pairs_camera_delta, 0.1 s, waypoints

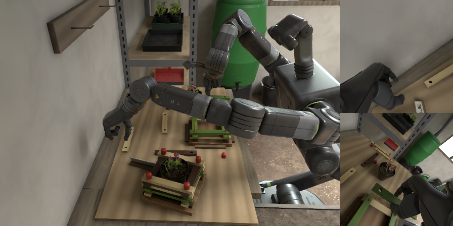R 155 -72 1134, 2 85 53, 6 -53 85, 7, tips 15 33 124, 15 65 126, 7 45 63, -10 43 56, -22 42 51. L -177 83 953, 2 85 53, 100 1 -6, 21, tips 15 -22 124, 15 -72 125, 7 -43 74, -10 -40 66, -21 -39 59. Base. Camera 709, -2 -85 -53

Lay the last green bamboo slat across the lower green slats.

R: position x=+0 y=+24 z=+12 rotation rx=-0.1 ry=+0.0 rz=-0.1 grip=-7 thumb thumb_x=+2 thumb_y=+16 thumb_z=-5 index index_x=+3 index_y=-18 index_z=-5 middle middle_x=+0 middle_y=-1 middle_z=+0 ring ring_x=+0 ring_y=+0 ring_z=+0 little little_x=+1 little_y=-1 little_z=+1 | L: position x=+0 y=-1 z=+0 rotation rx=-0.2 ry=+0.0 rz=-0.2 grip=+1 thumb thumb_x=+0 thumb_y=+0 thumb_z=+0 index index_x=+0 index_y=-1 index_z=+0 middle middle_x=+0 middle_y=+0 middle_z=+0 ring ring_x=+0 ring_y=+0 ring_z=+0 little little_x=+0 little_y=+0 little_z=+0 | base forward=+0 left=+0 turn_left=+0.0
